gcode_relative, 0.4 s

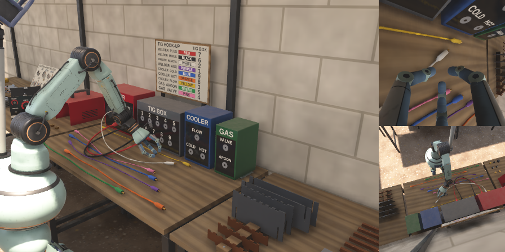R 522 -128 70, 37 -56 -74, -50 -79 35, 29, tips 0 -23 147, 20 11 147, -20 12 147. Base. Camera -529 -1393 782, 68 66 -33, 70 -71 1

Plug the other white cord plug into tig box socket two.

G91 G1 X6.6 Y-5.2 Z-2.4 A0.0 B0.0 C0.0 S29.8
